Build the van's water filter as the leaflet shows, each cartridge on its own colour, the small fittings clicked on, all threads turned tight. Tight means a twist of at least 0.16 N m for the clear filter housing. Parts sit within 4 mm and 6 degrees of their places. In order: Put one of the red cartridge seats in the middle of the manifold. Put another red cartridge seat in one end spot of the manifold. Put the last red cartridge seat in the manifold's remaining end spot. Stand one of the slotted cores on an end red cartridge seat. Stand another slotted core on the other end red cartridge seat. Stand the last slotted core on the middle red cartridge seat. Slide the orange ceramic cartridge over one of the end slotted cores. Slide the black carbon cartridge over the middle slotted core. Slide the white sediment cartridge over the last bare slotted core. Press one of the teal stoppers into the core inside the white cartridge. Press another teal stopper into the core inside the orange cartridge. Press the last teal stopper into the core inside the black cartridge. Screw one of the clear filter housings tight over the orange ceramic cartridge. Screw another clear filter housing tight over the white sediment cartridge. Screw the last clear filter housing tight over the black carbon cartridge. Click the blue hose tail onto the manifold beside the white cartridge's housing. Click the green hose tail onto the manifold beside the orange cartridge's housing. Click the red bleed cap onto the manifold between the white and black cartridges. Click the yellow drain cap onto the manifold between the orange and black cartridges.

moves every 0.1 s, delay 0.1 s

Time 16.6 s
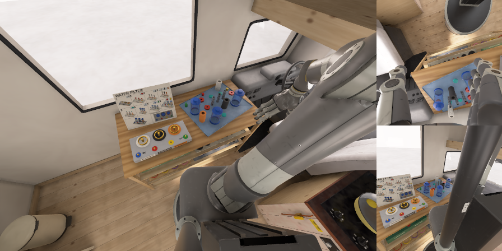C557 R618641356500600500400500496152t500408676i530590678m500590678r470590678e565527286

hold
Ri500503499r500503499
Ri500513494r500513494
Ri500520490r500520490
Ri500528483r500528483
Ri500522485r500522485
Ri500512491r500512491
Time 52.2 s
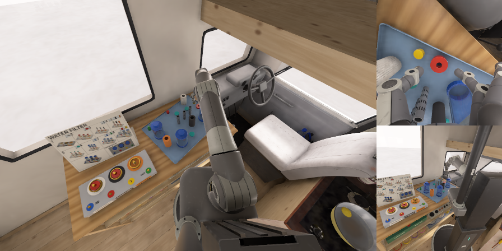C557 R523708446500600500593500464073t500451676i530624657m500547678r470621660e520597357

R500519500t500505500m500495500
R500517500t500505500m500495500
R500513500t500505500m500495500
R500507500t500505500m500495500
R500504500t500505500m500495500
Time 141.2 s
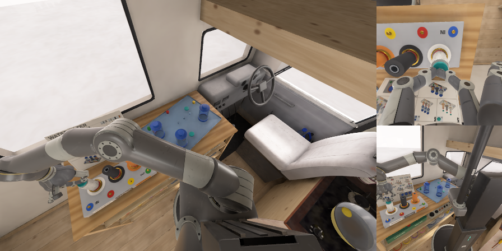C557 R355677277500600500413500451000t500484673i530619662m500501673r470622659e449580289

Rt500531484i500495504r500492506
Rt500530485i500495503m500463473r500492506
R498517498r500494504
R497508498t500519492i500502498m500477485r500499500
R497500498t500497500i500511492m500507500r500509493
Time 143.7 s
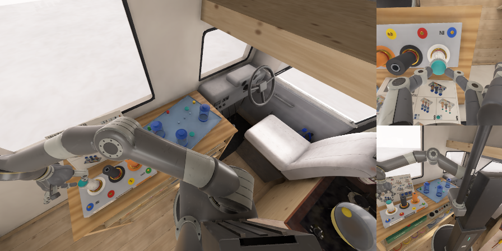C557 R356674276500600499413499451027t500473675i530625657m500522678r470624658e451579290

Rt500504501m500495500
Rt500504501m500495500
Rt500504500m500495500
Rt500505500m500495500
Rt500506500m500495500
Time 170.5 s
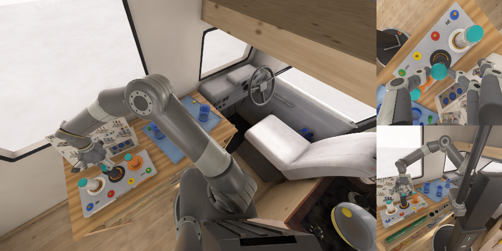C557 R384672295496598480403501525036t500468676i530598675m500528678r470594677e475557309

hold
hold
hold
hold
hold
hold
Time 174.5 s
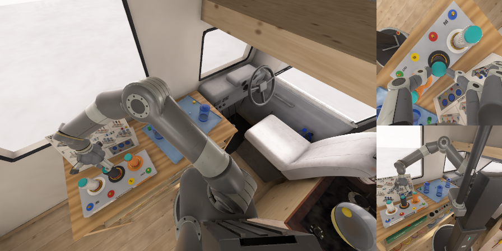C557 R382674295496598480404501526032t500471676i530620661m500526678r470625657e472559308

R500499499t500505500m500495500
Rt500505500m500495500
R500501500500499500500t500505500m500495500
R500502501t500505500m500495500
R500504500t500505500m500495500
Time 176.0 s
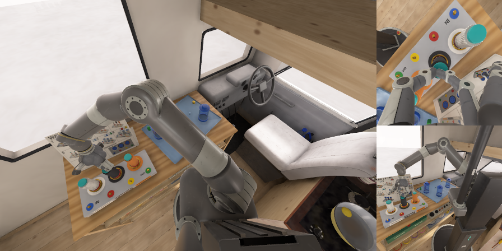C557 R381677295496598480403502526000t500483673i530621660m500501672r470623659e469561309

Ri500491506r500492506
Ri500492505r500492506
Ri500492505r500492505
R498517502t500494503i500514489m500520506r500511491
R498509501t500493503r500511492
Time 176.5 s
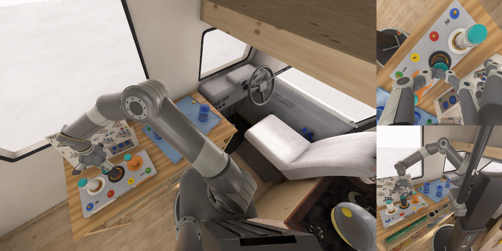C557 R381677295497598480403502526000t500484673i530608670m500500672r470609670e469562309

R498500501r500513490e504497503
R499494501t500493503i500506495m500519507r500506494e505496503
R500492500t500494502m500517506
R500494500t500498501m500512504r500504497
Rm500501500r500503497
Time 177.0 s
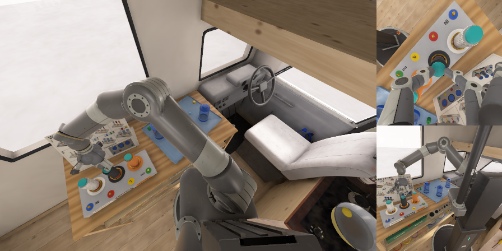C557 R382674295496598480403501525023t500476676i530625657m500523679r470620661e472560309

Rt500501500m500497499r500505496
Rm500495499r500502498
Rm500497499
hold
Rt500491503i500495504m500509503r500495504
Rt500468507i500485512m500532506r500485512
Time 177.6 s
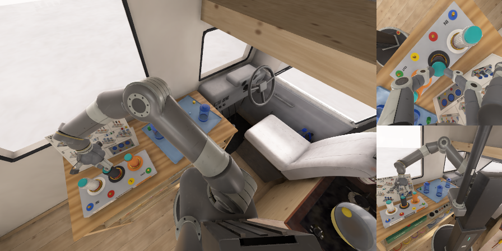C557 R382674295496598480403501525021t500477676i530625657m500521678r470625657e472560309

Rt500445504i500474518m500552504r500474518
Rt500444499i500471517m500554498r500471517
Rt500456493m500538494
Rm500523494
Rt500488495
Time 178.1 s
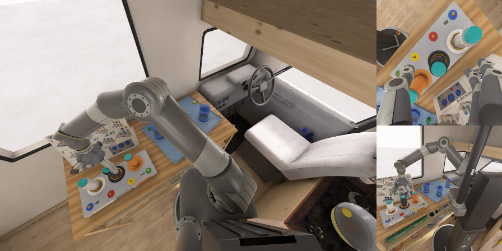C557 R382674295496598480403501525137t500419681i530594677m500580681r470594677e472560309

hold
R501499500t500501498i500495500m500496499r500495500
R505492504t500510499i500487500m500488500r500487500
R512484509500499500500t500511500i500488500m500488500r500488500
R527483521501499500500t500511500i500489500m500489500r500489500
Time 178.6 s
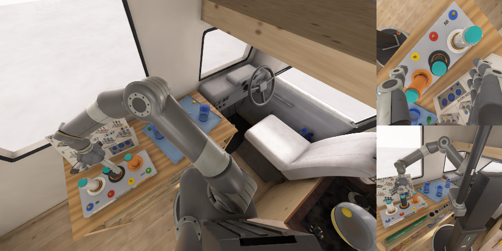C557 R383672295496598480403501525148t500413676i530585678m500584678r470585678e474559309

R540488532501499500500t500508500i500489500m500489500r500488500
R547493538501498500500t500506500i500489500m500489500r500488500
R550497540501498499500t500506500i500489500m500490500r500490500
R551500540502498499500t500507500i500496500m500496500r500495500
R550501540502498499500t500508499i500497500m500497500r500497500
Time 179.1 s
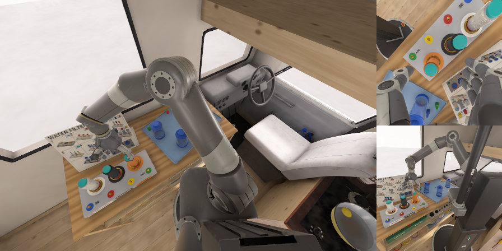C557 R404667312496598482403500523118t500425677i530567678m500567678r470566678e491547314

R550502540502498499500t500500499i500499500m500499500r500499500
R550503541502497499500t500503500i500495500m500495500r500495500
R550503541502497498500t500503500i500499500m500499500r500499500
R550503540502498498500t500507500i500497500m500497500r500497500
R550504540502498499500t500503500i500501500m500501500r500502500
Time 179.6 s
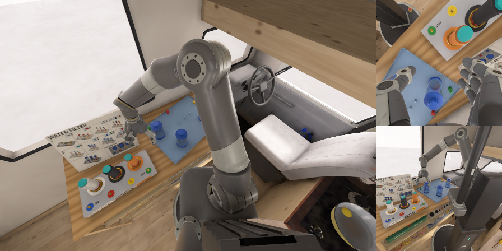C557 R432668335497599486402500518108t500431676i530562678m500562678r470562678e509541317

R550504540503497499500
R550503540503497499500
R550503540502498499500
R550504540502498499500
R550504541503497499500
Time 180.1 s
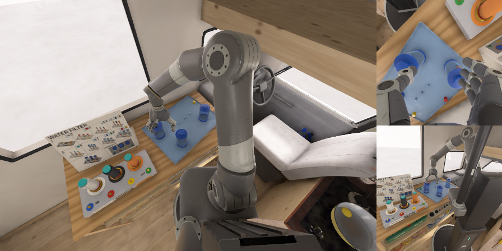C557 R460670358498600490401500513106t500434676i530563678m500563678r470564678e523539319

R550503540503497499500e525504508
R550503539503498499500e525505509
R550503540503498500500e522506508
R549503541502497500500
R549504540502498499500
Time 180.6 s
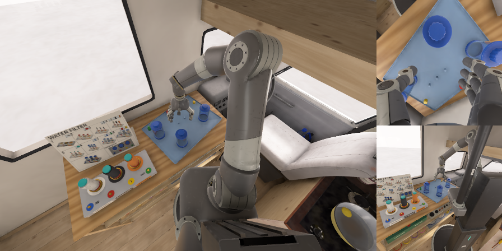C557 R488672381499600495400500508106t500434676i530563678m500563678r470564678e537541323

R550504540503498499500
R550504539502498500500
R550504540502498500500
R547504538
R542505533502499499500
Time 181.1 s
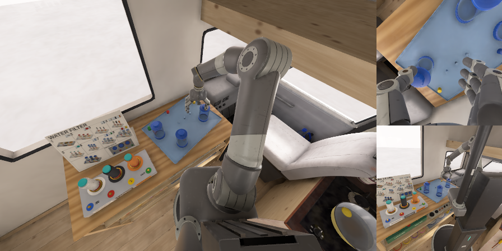C557 R516674403499600498400499503106t500434676i530563678m500563678r470564678e549548330

R530505524
R518504515
R507502507501500500500
hold
hold
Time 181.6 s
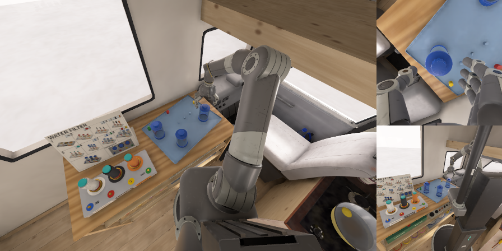C557 R531676415500600499400500502106t500434676i530563678m500563678r470564678e554554335

hold
R500500500
hold
hold
R501505499t500505500i500496500m500496500r500495500
R501511499
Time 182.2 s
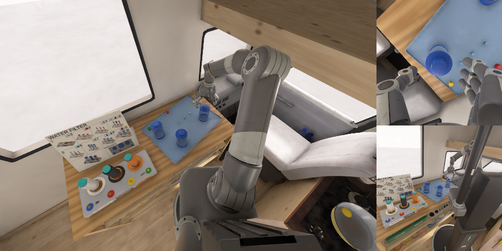C557 R531676415500600500400500502106t500434676i530563678m500563678r470564678e554554335

R501517499i500495500m500496500r500495500
R501519499t500503500i500495500m500495500r500495500
R500516499i500495500r500495500
R500512500t500502500i500495500m500495500r500495500
R500507500t500503500i500495500m500495500r500495500
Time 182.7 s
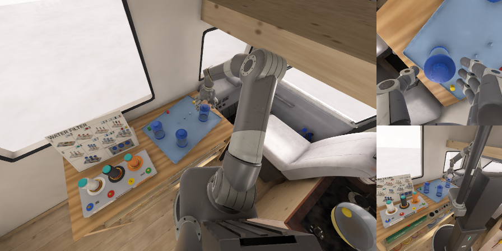C557 R531684414500600500400500502095t500439676i530557678m500557678r470556678e555558337

R500504500t500504500i500495500m500495500r500495500
Rt500504500i500495500m500495500r500495500
Rt500504500i500495500m500495500r500495500
Rt500504500i500495500m500500499r500495500
Rt500504500i500495500m500501500r500495500
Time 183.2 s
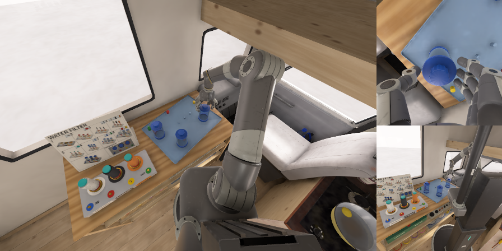C557 R531687414500600500400500502085t500443676i530550678m500551678r470549678e555559338

Rt500504500i500495500r500495500
Rt500505500i500495500r500495500
Rt500505500i500495500r500495500
Rt500499500i500495500r500495500
Ri500495500r500495500
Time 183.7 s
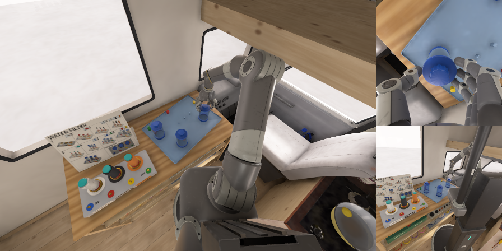C557 R531687414500600500400500502082t500447676i530543678m500552678r470543678e555559338

Rt500501500i500499500r500499500
Rt500510499i500498499m500496499r500498499
Rt500517498i500495499m500492500r500496499
Rt500521497i500492498m500491499r500492498
Ri500491499
Rt500519497i500489498m500489499r500489498
R500498500
R499490500
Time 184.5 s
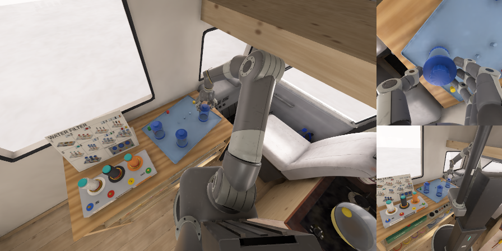C557 R531687414500600500400500502078t500450676i530541678m500551678r470540678e555559338

R500481500
R500476499
R500476499
R500485500
hold
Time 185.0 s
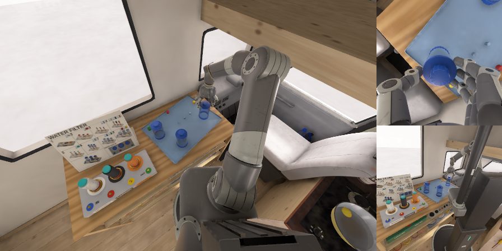C557 R531679414500600500400500502078t500450676i530541678m500551678r470540678e554554335

R500499500
hold
hold
hold
R500489500
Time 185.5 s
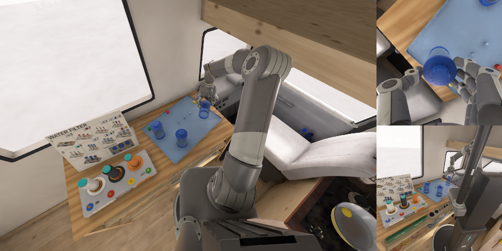C557 R531676414500600500400500502078t500450676i530541678m500551678r470540678e554554334

R499475499
R493459494500498500500
R486451487500495500500
R474452478500491500500
R464459469500488500500
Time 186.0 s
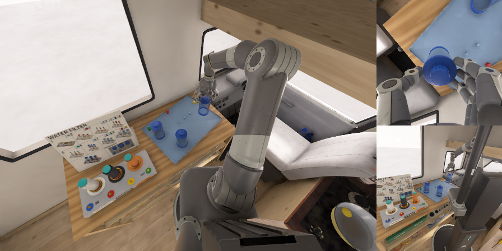C557 R528660412500600500400500498078t500450676i530541678m500551678r470540678e552546327

R457468464499485500500e489478473
R454476461499482500500
R453484460499479500500
R451488459499477500500
R450491459500476500500
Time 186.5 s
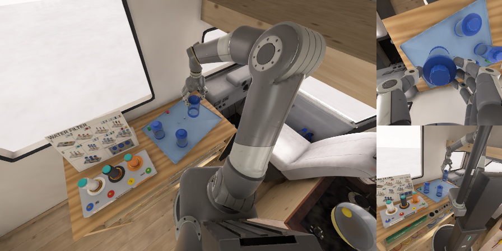C557 R505644392500600501405500467078t500450676i530541678m500551678r470540678e545533311

R451494459500476500500
R451495458499475500500
R451495459499474500500
R450495459499473500500
R450495458499473500500
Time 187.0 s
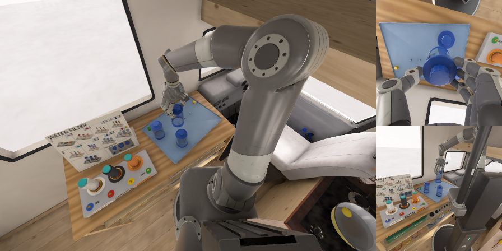C557 R478640369500600501431501427078t500450676i530541678m500551678r470540678e538528303

R451495459500473501500
R452495459500474501500
R452495459499475500500
R451495459499475500500
R451496459500476501500
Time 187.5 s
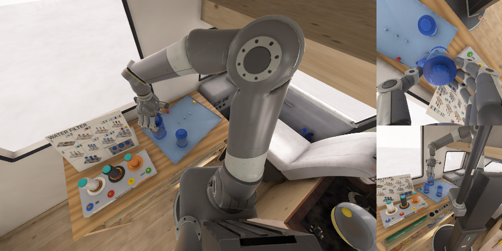C557 R450638346501600501477501403078t500450676i530541678m500551678r470540678e529529303

R451496459500477501500
R451497458499478500500
R451500460499480500500
R453503462500483501500
R459505464500485501500
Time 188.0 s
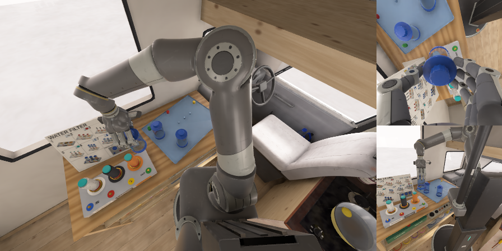C557 R422637323501600500521500402078t500450676i530541678m500551678r470540678e514535310

R471510474500490501500
R484513487500495501500
R495508496
hold
R501499500
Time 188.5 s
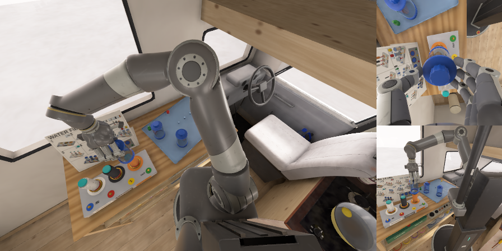C557 R408642311501600500536500407078t500450676i530541678m500551678r470540678e502541312

hold
hold
hold
hold
R500509501499500500500e498506508
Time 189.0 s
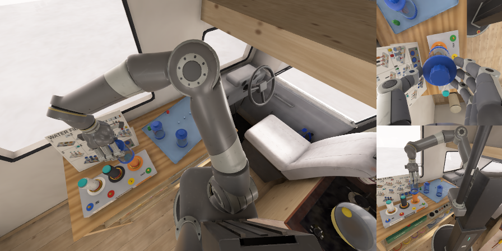C557 R408642311500600500536500407078t500450676i530541678m500551678r470540678e502541312

R499520502
R499532503
R499539500
R500543499
R501542500
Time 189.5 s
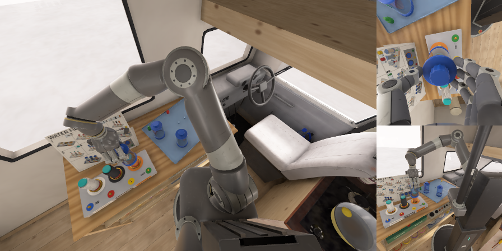C557 R408658312500600499536499407078t500450676i530541678m500551678r470540678e498546318

R501533500
R501524500
R500516500
R500511500
R500505500
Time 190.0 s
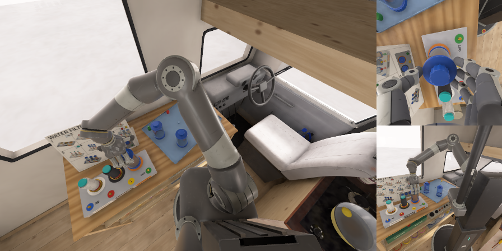C557 R408673312500600499536499407078t500450676i530541678m500551678r470540678e492553322

hold
hold
R500499500500504500500t500517498i500490499m500490500r500491499
R500499500500509500500t500516498i500491499m500491499r500492499
R500499500500517500500t500515498
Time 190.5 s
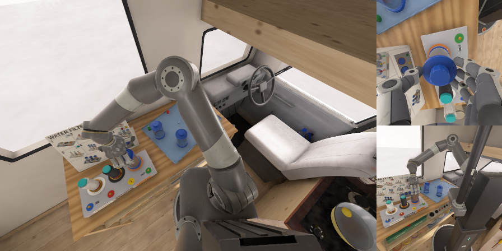C557 R408674312500600499532499405078t500450676i530541678m500551678r470540678e492554322

R500499500500525500500t500514499i500492499r500492499
R500499500500536500500m500492500
R500499500500545500500t500513499r500493499e498494492
R500500499500549500500
R500500499500549501500i500493499
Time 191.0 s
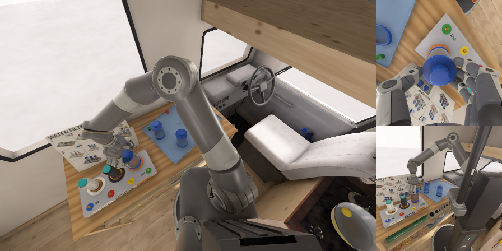C557 R408674312500600499477499403078t500449676i530541678m500551678r470540678e491551319

R500500499500550500500m500493499
R500500499500551500500r500494499
R500500499500552500500
R500500499500552500500
R500500499500552501500
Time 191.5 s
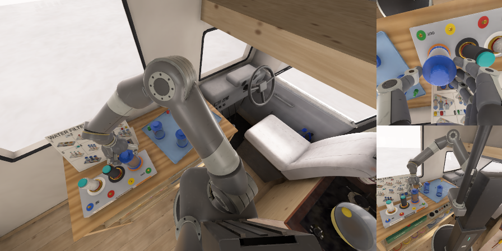C557 R408674312499600500403499475078t500449676i530540678m500550678r470540678e488547310

R500500499500551501500
R499500499500551500500
R499500499500552500500
R499500499500552501500
R499500499500551501500
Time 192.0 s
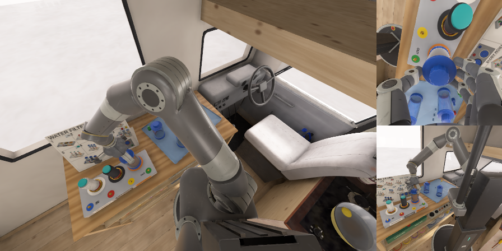C557 R408675311500600501427499569078t500449676i530540678m500550678r470540678e485544302

R498500499500551500500
R498500499500552500500e494499487
R498500499501552501500
R498500500501551501500
R498500500500552500500
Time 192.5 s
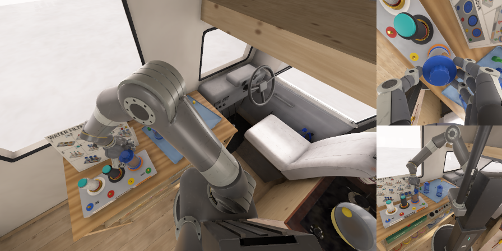C557 R408675311500600501519499598078t500449676i530540678m500551678r470540678e482542294

R498500500500552500500
R498500500500551500500
R498500500500551500500
R499500501501547500500
R499499501501539500500
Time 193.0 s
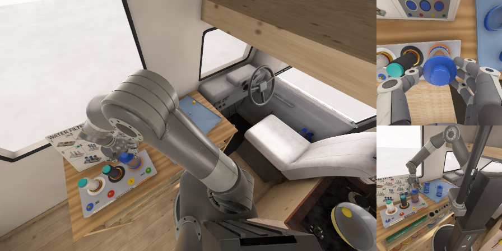C557 R408675311501600500593499538078t500450676i530541678m500551678r470541678e478542286

R499499501500528500500
R499500501500518500500
R499500500500509500500
R499499500500503500500
hold
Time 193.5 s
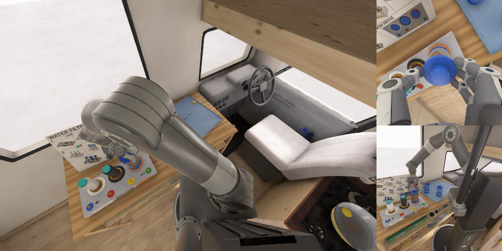C557 R408675311501600500600499499078t500450676i530541678m500551678r470541678e477542281

hold
R499500500500498500500t500507499i500495499m500495500r500495499
R499500500500496500500t500501500i500499500m500499500r500499500
R499500500500490500500t500499500i500501500m500501500r500501500
R500500500500482500500t500497500i500502500m500502500r500502500
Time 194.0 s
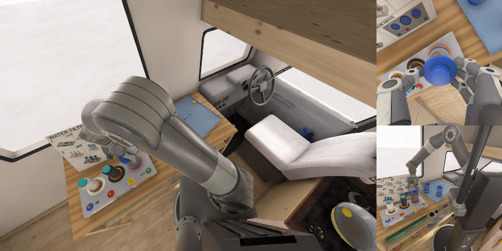C557 R408675311501600500600499502080t500450676i530543678m500552678r470542678e477542282

R500500500500472500500t500496500i500503500m500503500r500503500e504500511
R500500501500462500500t500493500i500508500m500506500r500509500
R500500501500454500500t500492500i500516500m500509500r500517500
R501500500500450500500t500494500i500513500m500506500
R501500499500448500500i500507500m500501500r500508500
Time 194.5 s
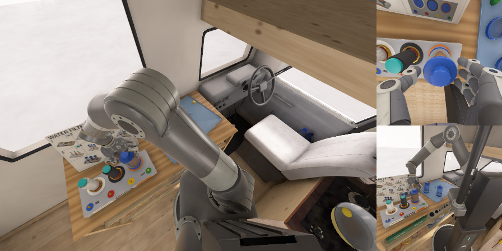C557 R407675311501600501576499565095t500442676i530555679m500560678r470554678e479542287

R501500499500448500500m500496501r500501500
R501500500500448500500i500499500m500496500
R501500500500448500500
R501500500500448500500r500499500
R501500500499448500500
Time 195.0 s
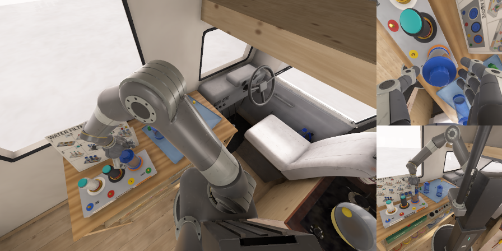C557 R408675311500600501485499599094t500441676i530558678m500557678r470558678e482542295

R501499500499448499500
R500500501500448500500
R500500500500448500500e506505518
R501500500500448500500
R500500501500448500500
